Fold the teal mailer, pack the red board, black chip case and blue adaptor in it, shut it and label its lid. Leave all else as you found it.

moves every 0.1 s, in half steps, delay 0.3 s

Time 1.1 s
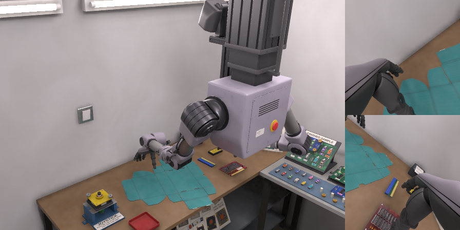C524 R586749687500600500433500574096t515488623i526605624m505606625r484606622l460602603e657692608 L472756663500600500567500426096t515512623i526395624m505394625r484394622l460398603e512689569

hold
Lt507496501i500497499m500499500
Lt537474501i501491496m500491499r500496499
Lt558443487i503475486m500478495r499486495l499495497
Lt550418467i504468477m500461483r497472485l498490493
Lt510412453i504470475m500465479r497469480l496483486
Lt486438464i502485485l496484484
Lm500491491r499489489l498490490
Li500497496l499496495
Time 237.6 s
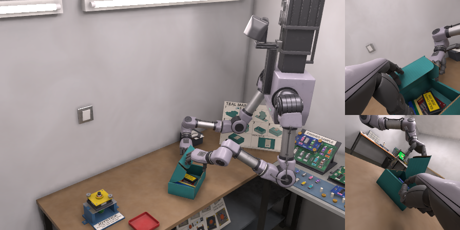C524 R531769690499592460499460408000t532578595i527612621m505540564r489538559l473536554e606722722 L538738633479588543578542453085t515512623i525399626m505425625r488434620l466424610e641730598

L443432522496500491500r500497500
L426430529496500491500r500497500
L421442530495500493500m500501499
L414450534495500493500r500498500
L409468535496500491500i500499500r500499500
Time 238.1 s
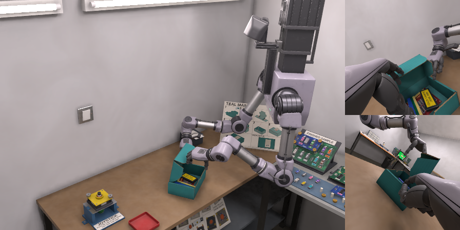C524 R531769690499592460499460408000t532578595i527612621m505540564r489538559l473536554e607722722 L536733634485591539581534452086t515512623i526398625m505424626r487425622l466424610e639731599

L406492536496500491500i500498499
L404508540494500490500i500498499r500501500
L404512540493500492500i500498499r500502500
L428510530494500494500i500496498r500502500
L468506513i501495498
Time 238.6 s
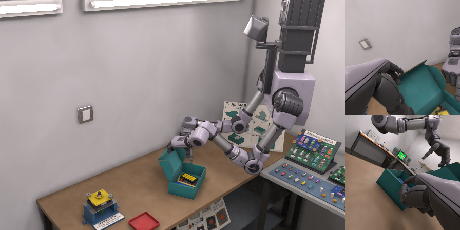C524 R531769690499592460499460408000t532578595i527612621m505540564r489538559l473536554e607722722 L511724643493593535583525450086t515512623i526397625m505425625r487424622l466424610e607726618

Lr500500501
Li501495498r500498501
Lr500498500
Li501495498
Lr500498499
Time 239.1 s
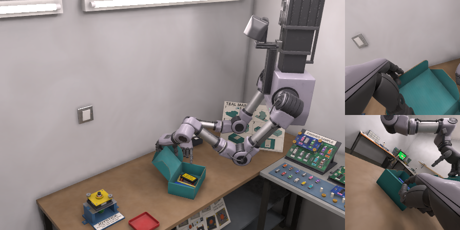C524 R531769690499592460499460408000t532578595i527612621m505540564r489538559l473536554e607722722 L499725649497595532584520449086t515512623i526397625m505425625r487426622l466424610e593718625

L505504498r500498499
L505506498i500495498
hold
Lr500501500
Li500496498r500503501
Lr500504501
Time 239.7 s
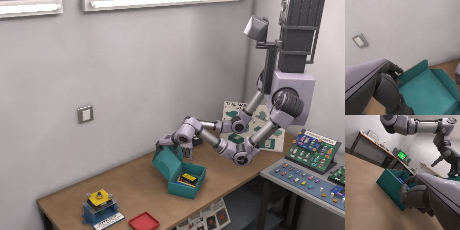C524 R531769690499592460499460408000t532578595i527612621m505540564r489538559l473536554e607722722 L499726648496595532584521449087t515512623i526395624m505425625r487423621l466424610e594718625

L486522504499500497500i500498499r500501500
L464552508497498494500i500499500r500497499
L459570510494498490500t500501500m500499500l500499500
R510526503 L464576508492498489500r500496500
L495558497494500490500m500499500
L534532487494500490500t500499500l500499500
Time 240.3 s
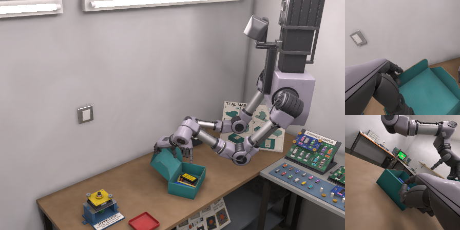C524 R531769690499592460498460408000t532578595i527612621m505540564r489538559l473536554e607722722 L495731649498595532584519450089t515512623i526392624m505425625r487425621l466424610e592717625

Ri497467505 L562504476t500498500i499506502
L573476473t500497501i499507503
L577470471i499507503
L582476469t500497500i499507503
L587486469500500500500i499507503
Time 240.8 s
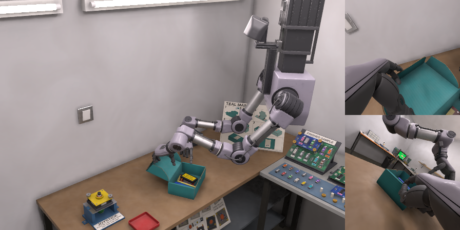C524 R531769690499592460498460408000t532578595i527611621m505540564r489538559l473536554e607722722 L497741648505596527586510449090t515511623i527389622m505424625r486422621l466423610e593717625

L588494467i499506502
L588508467
L585518468
L584530470
Ri497468505 L580540472i500498499
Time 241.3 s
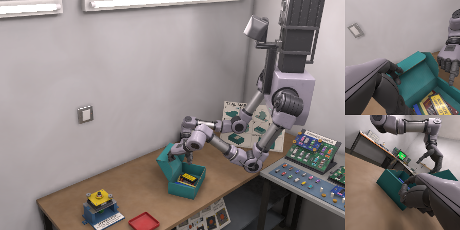C524 R531769690499592460498460408000t532578595i526610621m505540564r489538559l473536554e607722722 L518735640503596527586511450084t515507623i526395624m505424625r486422621l466423610e609726620

L571550477t500498500i501495498m500496500r500496500l499496500
L561560478t500497501m500492500r499492500l499495500
L536556487504500502500t500497501i500496499m500490500r499490500l498493500
L508542498506500506500i500497499m500489500r499489500l498490499
Ri497469505 L489532503504500509500i500499499m500489500r499489500l498489498
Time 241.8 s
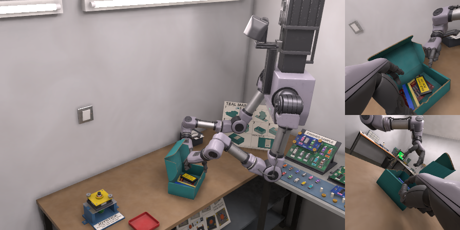C524 R531769690499592460498460408000t532578595i526610621m505540564r489538559l473536554e607722722 L539743632504596527586511450081t515507623i525400626m505423625r486421621l465422610e631731609

L483528507506500510500i500501500m500489500r499492500l498491497
L479520509t500499500i500502500
L475508509500500500500i500502500
L468500513496500495500i500503500
L468496513492500489500i500502500
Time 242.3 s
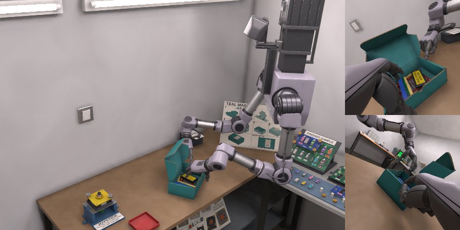C524 R531769690499592460498460408000t532578595i526610621m505540564r489538559l473536554e607722722 L541754631499595530585517450087t515504624i526398625m505408625r485406621l462408608e639731605

L468494513491500484500i500502500
L468498513490500481500
L476506510492500489500i500501500
L490514506
Ri497469506 L508520498503500506500
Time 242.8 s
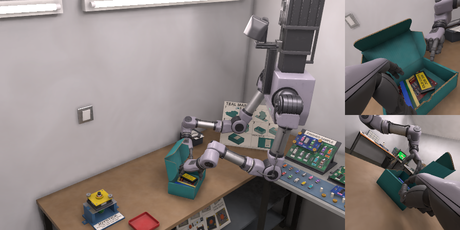C524 R531769690499592460498460408000t532578595i526610621m505540564r489538559l473536554e607722722 L532755635505596527586510449087t515504624i525402625m505403625r485403621l462406607e627731613

L523518492509500514500
L534516487511500517500
L537510486511500517500
L538506484508500515500
Ri497469505 L539506487506500510500
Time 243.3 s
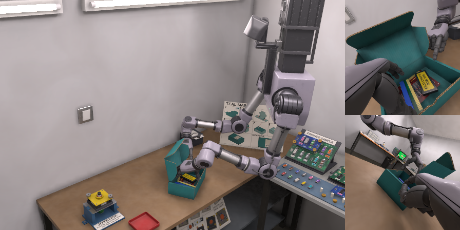C524 R531769690499592460498460408000t532578595i527611621m505540564r489538559l473536554e607722722 L530758635505596527586510449086t515504624i525403625m505403625r485403621l462406607e626731614

L536508487
L533510488499500497500
Ri497469505 L531514489497500494500
L527520492495500493500
L519514494497500494500
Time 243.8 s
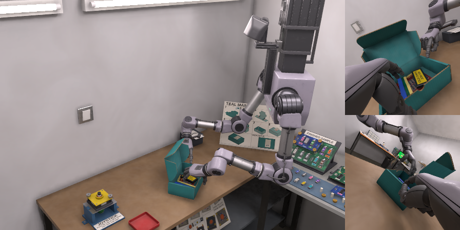C524 R531769690499592460498460408000t532578595i527611621m505540564r489538559l473536554e607722722 L538760632495594533584522450086t515504624i525403625m505403625r485403621l462406607e641731604

hold
L504502497
Ri497469505
hold
hold
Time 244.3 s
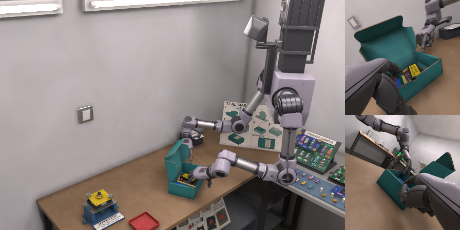C524 R531769690499592460498460408000t532578595i526610621m505540564r489538559l473536554e607722722 L544763630499595531585517450086t515504624i525403625m505403625r485403621l462406607e645731603

hold
hold
L503500499
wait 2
R505510498 L504492500
R501496498514498499500 L504480500
R498490499 L503468499
R496484503511500501500i498474502 L499456502
R499470502i499483500 L499444502
R498448499i502517498 L500442500
